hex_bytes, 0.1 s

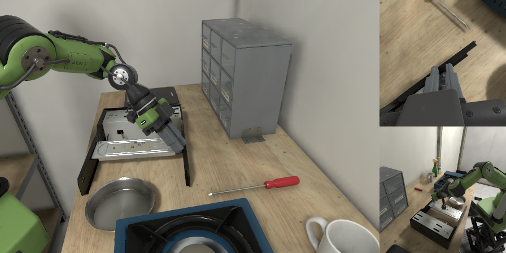R -38 397 537, 59 77 -25, -38 0 -92, 13. Camera 1335, -1 54 84, 100 2 0

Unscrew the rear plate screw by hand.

800800800800800800FFF
